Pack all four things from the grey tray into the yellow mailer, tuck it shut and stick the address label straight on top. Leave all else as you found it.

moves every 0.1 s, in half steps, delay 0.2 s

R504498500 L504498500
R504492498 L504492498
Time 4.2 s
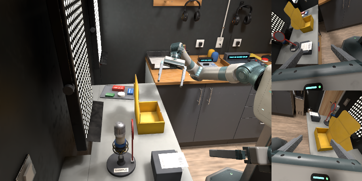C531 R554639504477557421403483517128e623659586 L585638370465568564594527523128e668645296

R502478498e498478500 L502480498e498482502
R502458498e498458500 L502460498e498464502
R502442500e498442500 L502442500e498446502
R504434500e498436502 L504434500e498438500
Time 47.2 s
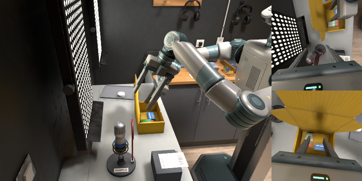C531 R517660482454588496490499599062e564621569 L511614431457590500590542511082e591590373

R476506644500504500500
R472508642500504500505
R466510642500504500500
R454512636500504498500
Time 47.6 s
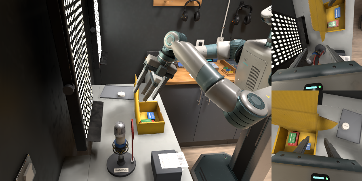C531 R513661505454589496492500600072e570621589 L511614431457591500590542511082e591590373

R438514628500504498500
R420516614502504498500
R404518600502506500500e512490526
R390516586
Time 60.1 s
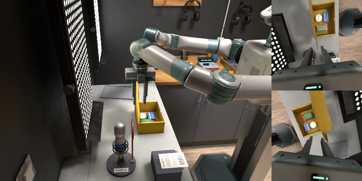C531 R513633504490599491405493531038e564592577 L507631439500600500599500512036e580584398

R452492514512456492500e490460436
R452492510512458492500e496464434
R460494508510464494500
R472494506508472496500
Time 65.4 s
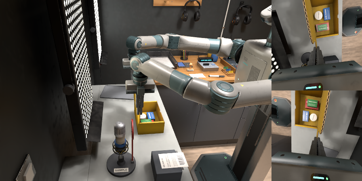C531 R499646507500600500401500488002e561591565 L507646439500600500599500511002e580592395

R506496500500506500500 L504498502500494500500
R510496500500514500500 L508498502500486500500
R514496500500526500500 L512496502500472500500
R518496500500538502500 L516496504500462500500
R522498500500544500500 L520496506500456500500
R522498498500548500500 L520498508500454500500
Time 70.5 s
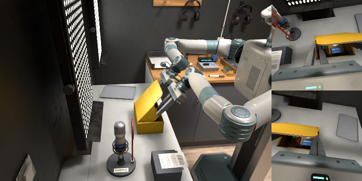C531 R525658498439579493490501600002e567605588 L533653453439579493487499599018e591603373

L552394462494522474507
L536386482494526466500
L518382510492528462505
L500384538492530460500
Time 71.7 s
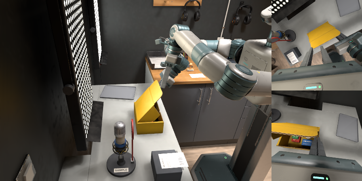C531 R525658499439579493490501600002e567605587 L536622465485599498529506595034e583575393

L518526500
hold
hold
hold
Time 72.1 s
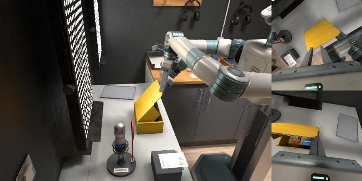C531 R525658498439579494490501600002e567605587 L538629467486599498531506595034e583578392

hold
R502498500500500500516
hold
hold
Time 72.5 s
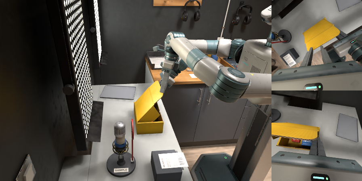C531 R525658499439579494490501600017e567605587 L538629467486599498531506595034e583578392

hold
R508490500
R520474502
R536452514
R550430536e512456536 Le498506502
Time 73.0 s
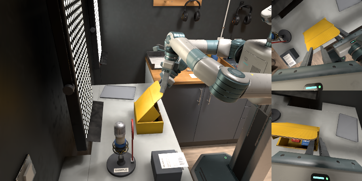C531 R525657499439579494490501600018e567604588 L538629467486599498531506595034e583578392

R538426558494494496518e530454572 Le498508502
R502434572486486488500
R458454570478478482537
R422470556474474476500
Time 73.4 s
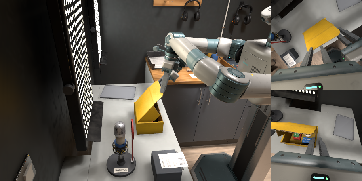C531 R531647504439579491489502599034e571597598 L538629467486599498531506595034e583578392

R400486530472472476520
R390498500470472476500
R396514464468470476520
R410528430468470478500
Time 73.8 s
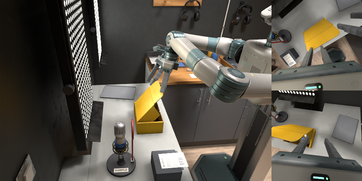C531 R519643513453584472476519595077e578599611 L538629467486599498531506595034e583578392

R434540402468470478510
R454548382470472478500
R472550374470472476500
R486554370470472476500
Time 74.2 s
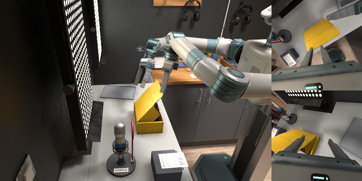C531 R504647502472582450464539585107e573607601 L538629467486599498531506595034e583578392

R496556372470470476500
R506558374470470478500
R512554388474474480500
R514544410478480484500
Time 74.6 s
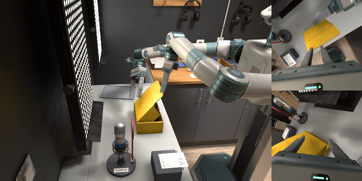C531 R501657482493575434458558570107e567618582 L538629467486599498531506595034e583578392

R512528440484486488500
R508514468
hold
hold
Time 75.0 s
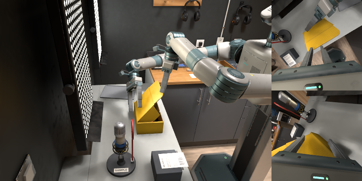C531 R502664468508566425457570557107e565625569 L538629467486599498531506595034e583578392

hold
R506500500
R512502502502502502500
R516504502502504502500
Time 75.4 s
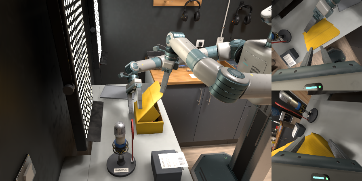C531 R503664467509565425457571556107e565625569 L538629467486599498531506595034e583578392

R516504504 L502502500
L506510498500500506500
L512520500500502512500
R504498500 L518532500498502516500
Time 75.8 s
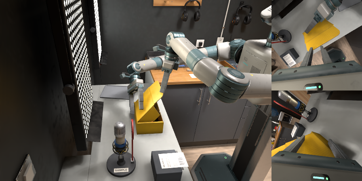C531 R505665467507566425457570557107e566626572 L538629467486599498531506595034e583578392

L522542500498502516500
R504496498 L520550502498502518500
R506496498 L516560502498500518500
L508566502500500520500
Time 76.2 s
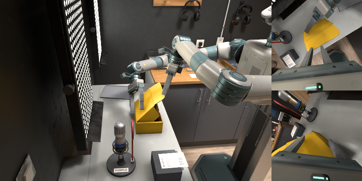C531 R505665467507566425457570557108e566626572 L542634467477597497532510594034e584581389

R510496498 L502566500500500522500
R510494498500498500500 L496562500500500524500
L492560500498500526500e500532490
R512496500502496504500 L490554500498500526500e498532498
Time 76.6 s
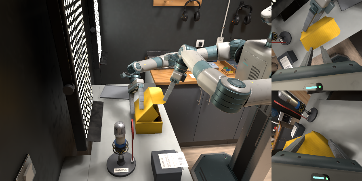C531 R505665467506566425457570557107e566626573 L543645467466594496530515594034e584587387

R514498500504494506500 L490550500498500524500
R516502500506488512500 L492550500498500518500
R516506500508484516500 L492550498500500512500
R514508500 L494536498500500508500
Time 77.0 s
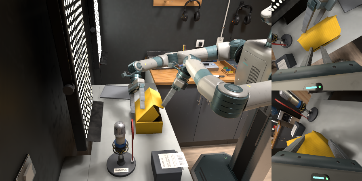C531 R506664468506567426453567557107e566625573 L541653467453588495528520594034e584591386

L496520498
hold
hold
L500498500
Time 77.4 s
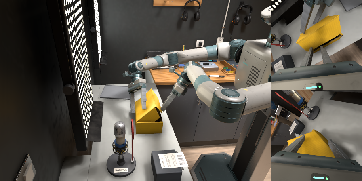C531 R507664467506569428447564556107e566625573 L540658467451587495527521594034e583595386

hold
R508506502506496504500 L496502498500502500488
R510508504508494510500 L492512498500504500500
R512510504512492514500 L490522498500506500484
R512514504514488516500 L492526498
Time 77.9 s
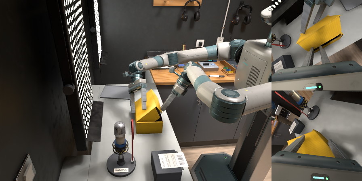C531 R507665468506570428446562556107e566625574 L540659467451587495528521594022e584596386

R512514504516486514500 L496524500
R512518502518484514500 L500520500
R512518502520484514500 L504514500
R512520500520484514500 L508506500
